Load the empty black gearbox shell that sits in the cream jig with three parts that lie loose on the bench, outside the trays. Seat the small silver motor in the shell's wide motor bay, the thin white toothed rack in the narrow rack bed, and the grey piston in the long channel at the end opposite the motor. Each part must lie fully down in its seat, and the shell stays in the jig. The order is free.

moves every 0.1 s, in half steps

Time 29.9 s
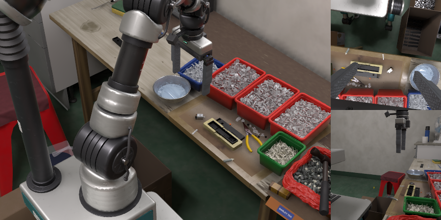C543 R518773577500600500438500578128e492656506

R500500500500500500463
R500508500500498500500
R503520501500496500460
R507550500500488500460
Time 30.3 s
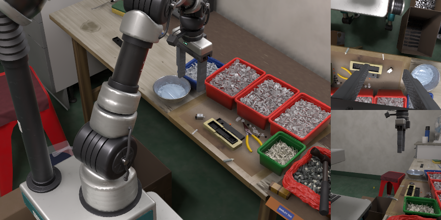C543 R518775577500600500437500577068e493656507

R514584500500480500460
R520616501500472500460
R523632502500468500479
R520640501500470500500
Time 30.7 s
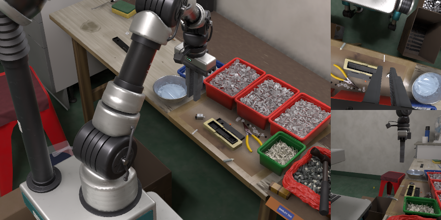C543 R521792577500600500427500568016e498662513

R514644500500478500500
R509644499502486499500
R504642500
R502622499502496499500
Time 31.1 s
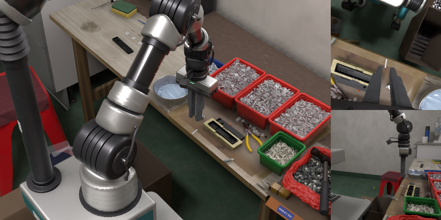C543 R523814577500600500421500562016e505673522

R500592500
R500558500
R500530500
hold
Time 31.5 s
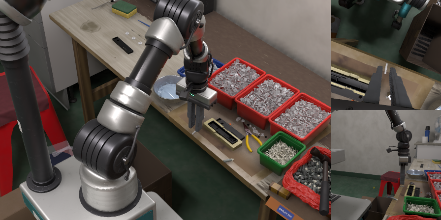C543 R523823577500600500421500561016e508680528

hold
hold
R500502500
R500510500
R500520500
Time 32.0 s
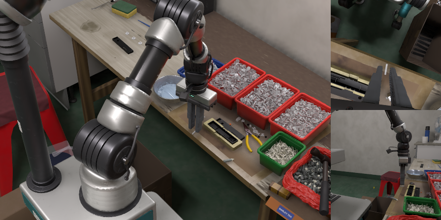C543 R523824577500600500421500561016e508681528

R500524500
R498522501
hold
hold
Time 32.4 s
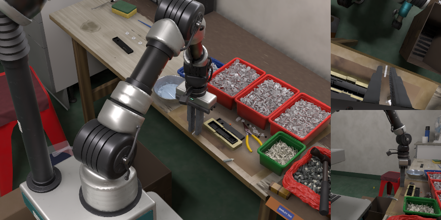C543 R523827577500600500421500561016e508683530

R500502500
hold
hold
R500500500500500500484
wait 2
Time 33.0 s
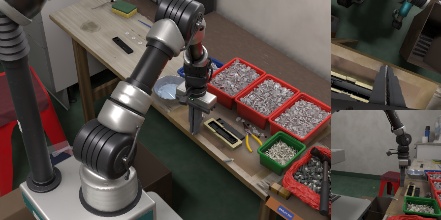C543 R523827577500600500421500561003e508683530

hold
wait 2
R500490500
R502476499
R503458498500496500500
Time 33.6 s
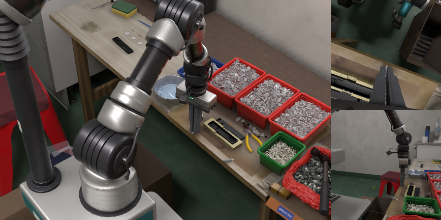C543 R523825577500600500421500561003e508682529

R509448496500486500500
R525454491500456500500
R545468485498426501500
R562484479498396501500
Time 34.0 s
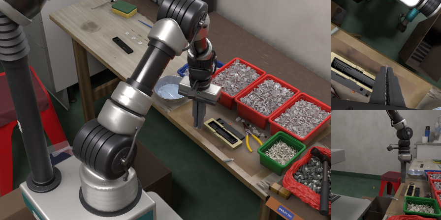C543 R527819575500600500409500541003e510678524

R573492477500380500500
R577496476500370500500
R577500476500370500500
R572504479500378500500e573532443
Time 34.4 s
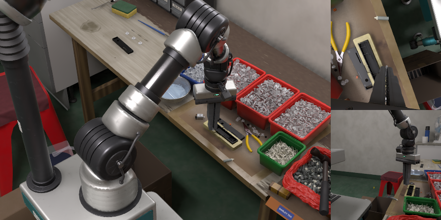C543 R538818572500600500403500476003e521681516

R563510480500394500500
R545514485502424499500
R527516490502454499500
hold
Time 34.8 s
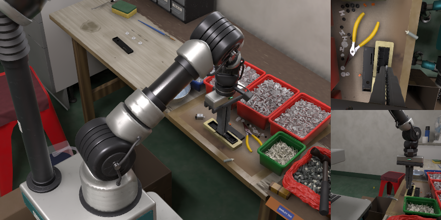C543 R545820569500600500420500440003e529686510

hold
hold
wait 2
R500506500
R500510500
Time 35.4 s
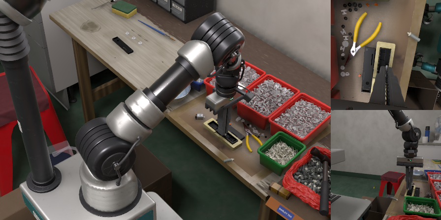C543 R545821569500600500422500438003e530686510

R500512500500498500500
R501510502
hold
hold
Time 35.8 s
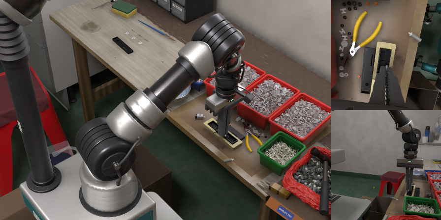C543 R545822569500600500422500437003e530688510

hold
hold
R499500498500500500510
hold
hold
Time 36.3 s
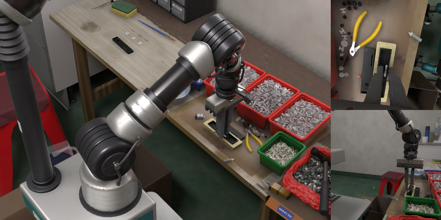C543 R545823569500600500422500437013e530688510

hold
hold
hold
R501492502
R501482502500500500517
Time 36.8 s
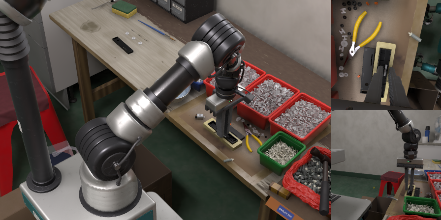C543 R545822569500600500422500437013e530687510

R499472503
R494466506500494500500
R478474529498472501500
R456484557498446501500
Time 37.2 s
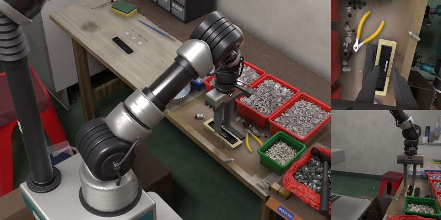C543 R544818571500600500426500432030e529685509

R435494587500416500500
R418502605500398500500
R418510608500394500500
R424522599500404500500
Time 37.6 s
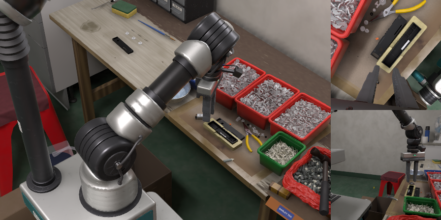C543 R533818587500600500469500405030e528691517

R446526571500432500500
R468524542502460499500
hold
hold
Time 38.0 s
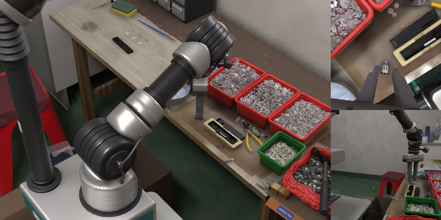C543 R527821594500600500492500400030e527697523

R499502503501498502500
hold
hold
R500500500500500500500
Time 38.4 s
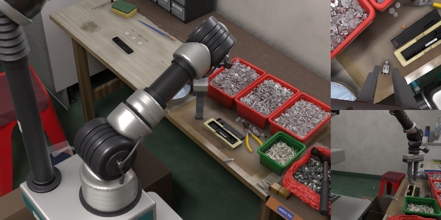C543 R527821594500600500492500400030e527698523

R500502500
R500512500
R500522500
R500528500
R500524500
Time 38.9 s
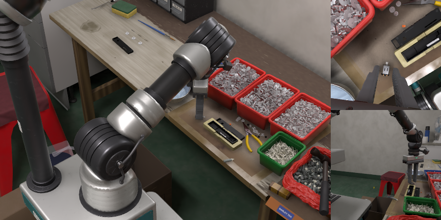C543 R527824594500600500492500400030e527699524

hold
hold
hold
hold
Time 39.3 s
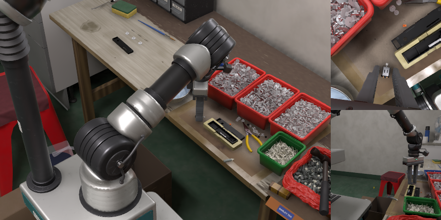C543 R527826594500600500492500400030e527700525

R500502500500500500484
hold
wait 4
R500490500
R500478500
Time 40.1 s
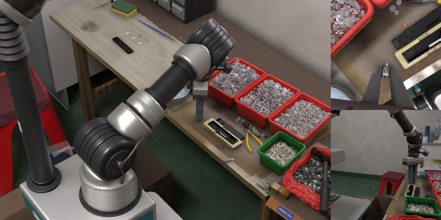C543 R527826594500600500492500400018e527700525

R500458500
R503446498500504500500
R511452488500520500500e502468477
R522466476500544500500
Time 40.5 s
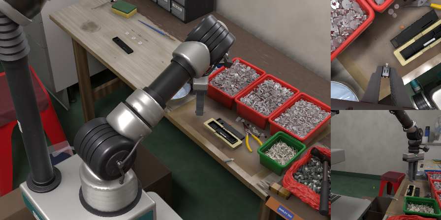C543 R528819593500600500490500401018e527696522

R538482459500576500500
R550492444498602501500
R555502438500612500500
R552510440498604501500
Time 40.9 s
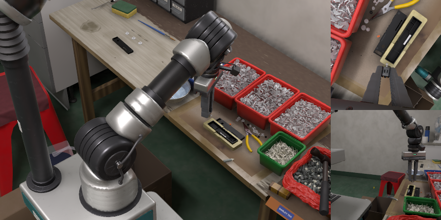C543 R534817586500600500448500415018e527690518

R538514459500576500500
R522514476500546500500
R511510488
hold
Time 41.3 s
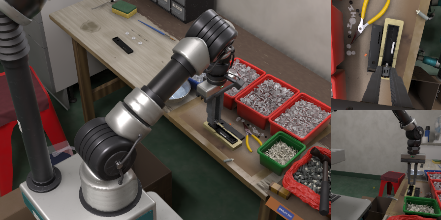C543 R539819581500600500423500437018e527689517

hold
hold
hold
R500508500
R500514500
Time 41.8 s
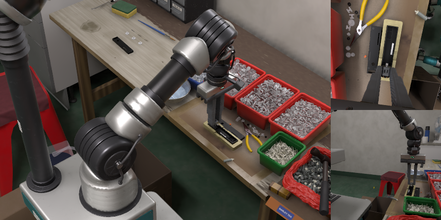C543 R539819581500600500422500438018e527689517

R500518500
R498516501
hold
R498506501
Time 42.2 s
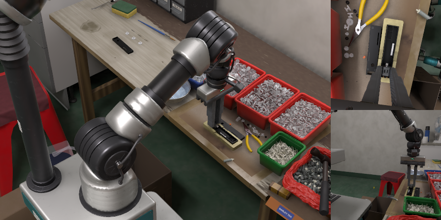C543 R539822581500600500422500437018e527690518

R498504501
R498504501
hold
hold
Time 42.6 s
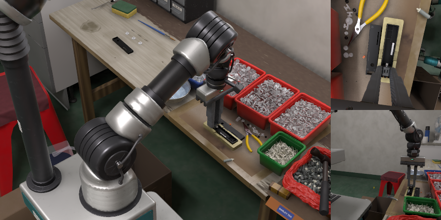C543 R539822581500600500422500437018e527691518

hold
R500500500500500500510
R500500500500500500508
hold
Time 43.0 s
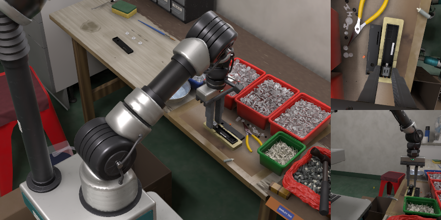C543 R539823581500600500422500437026e527691518

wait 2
R500492500
R500484500
R500480500
R500484500
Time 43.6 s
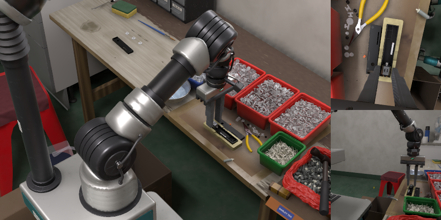C543 R539821581500600500422500437026e527690518

hold
hold
hold
R500500500500500500474
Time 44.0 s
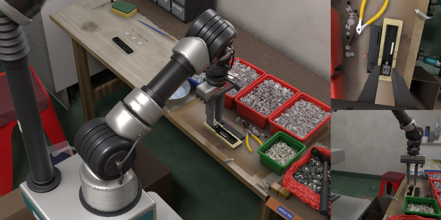C543 R539820581500600500422500437026e527689517

hold
hold
hold
hold
R500506500
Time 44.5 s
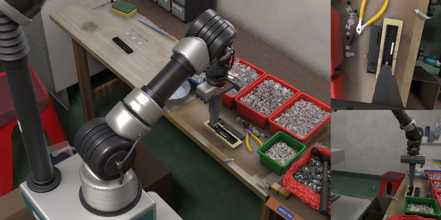C543 R539820581500600500422500437000e527689517

R500512500
R500520500
R500526500
R500528500
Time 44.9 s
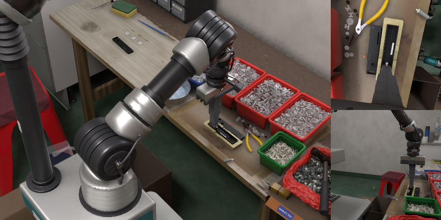C543 R539822581500600500422500437000e527690518

R500532500
R500530500
R500532500
hold
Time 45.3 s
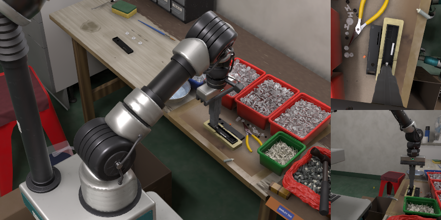C543 R539822581500600501422500437000e527690518

hold
hold
R500512500
R500496500
R500486500
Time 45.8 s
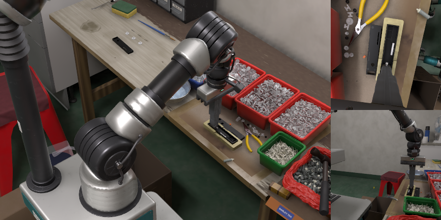C543 R539822581500600500422500437000e527690518

R500478500503500501518
R500472500505500504500
R502474496510498508500
R507482478511482510500
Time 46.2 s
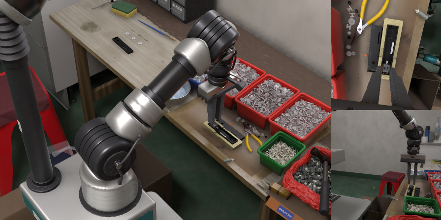C543 R539818581498600503422500437018e527688515

R514490452512458511500
R525496417511426514500e569514393
R534500387510398515500e580526370
R542504366508380516500e581540360
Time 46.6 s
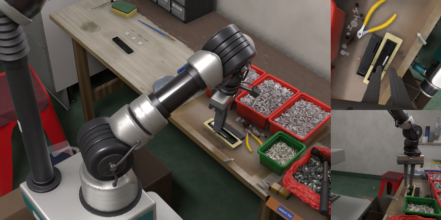C543 R542817568489599506451500413018e536689502

R542506359506374517500e570548369
R540518367503380515500e555550390
R535528382500394512500
R525532417500424507500
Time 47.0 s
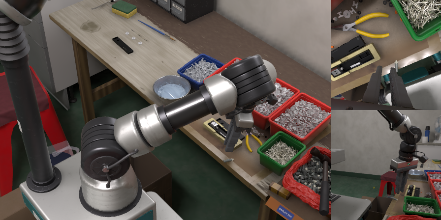C543 R548820548480598498511500401018e545696483

R515528450499454503500
hold
hold
hold
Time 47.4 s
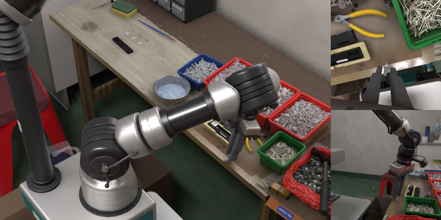C543 R550823544480598495524500403018e547699480

hold
R500502500
hold
R500502500
R500512500500498500500
R500522500
R500526500
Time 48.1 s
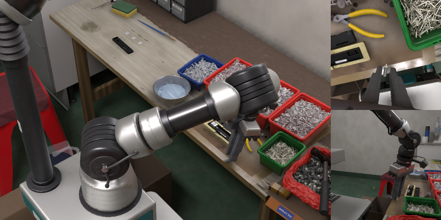C543 R550824544480598495525500403018e548700481

R500522500
R500514500
hold
hold
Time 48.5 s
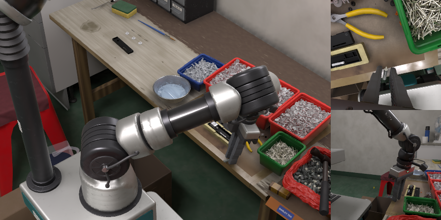C543 R550827544480598495525500403018e548702482

hold
hold
R500500500500500500488
hold
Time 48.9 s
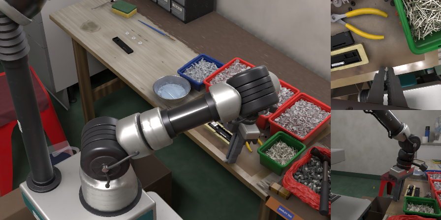C543 R550827544480598495525500403007e548702482

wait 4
R500488500
R500476500
R500458500501500497500
R499446503502504496500
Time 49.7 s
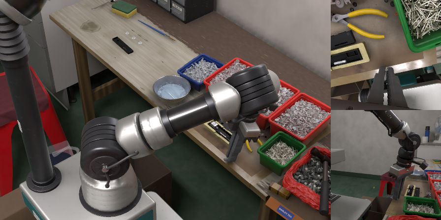C543 R550824544480598495525500403007e548700481

R500448512502520492500
R504460524503542486500
R503476541500574481500
R505488556499600479500
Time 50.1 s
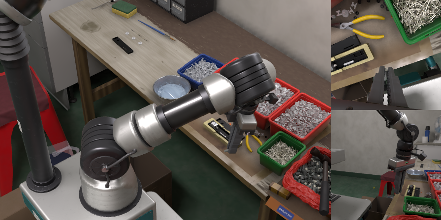C543 R550817547486599499508500400007e544692482

R507496567496620479500e452454581
R508500571494626480500e449464595
R507506567494620483500e454478594
R506512558494606487500
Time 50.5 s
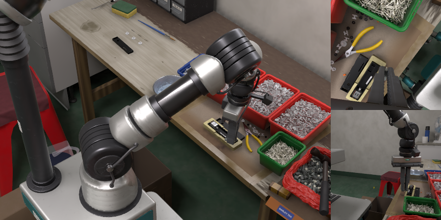C543 R551817557497600501448499415007e537685495

R506516542496576493500
R504516524498546497500
R500512512
hold
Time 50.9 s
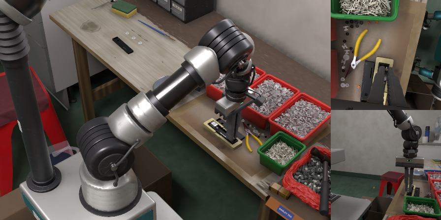C543 R552820562500600500423500436007e534686503

hold
hold
hold
R500508500
R500514500
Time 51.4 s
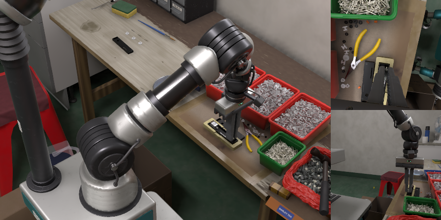C543 R552820562500600500422500437007e534686503

R500518500
R500514500
hold
R498504501
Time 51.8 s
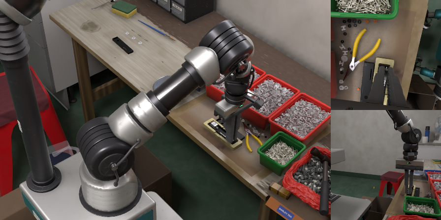C543 R552822562500600500422500437007e534688504

R497502502
R495502503
hold
hold
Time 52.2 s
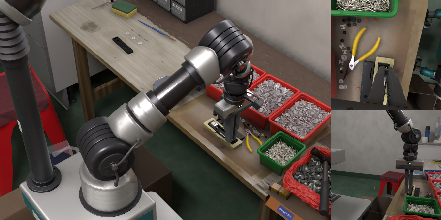C543 R551823563500600500422500437007e534688504

hold
R500500500500500500508
hold
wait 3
R500496500
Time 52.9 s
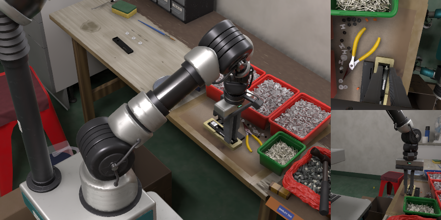C543 R551823563500600500422500437015e534688504

R500492500
R500490500
R500492500
hold
